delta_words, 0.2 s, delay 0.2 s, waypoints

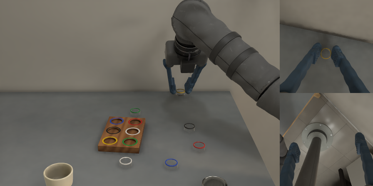R 381 146 891, 0 100 0, 62 0 78, 124. L 105 421 953, -2 87 50, 100 0 4, 24. Camera 457, 0 42 91, 100 1 0

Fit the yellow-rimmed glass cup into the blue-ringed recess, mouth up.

R right 0 L left 69 up 37 near 62 tipaway 0 close 5
